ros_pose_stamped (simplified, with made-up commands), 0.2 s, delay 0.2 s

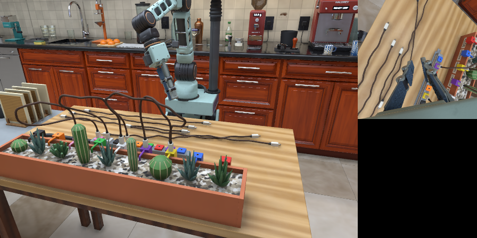R 513 74 178, 19 41 -89, 70 58 41, 23. Base. Camera 1403 370 508, -87 -26 -42, -28 96 -2
pose: {position: {x: 0.5131, y: 0.0743, z: 0.1784}, orientation: {x: 0.395, y: 0.889, z: 0.232, w: 0.001}}
gripper: {position: 0.0229}
base: {forward: 0.0000, left: 0.0000, turn_left: 0.000}

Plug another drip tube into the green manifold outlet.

pose: {position: {x: 0.4947, y: 0.0738, z: 0.1323}, orientation: {x: 0.509, y: 0.794, z: 0.303, w: -0.138}}
base: {forward: -0.0001, left: -0.0001, turn_left: 0.000}
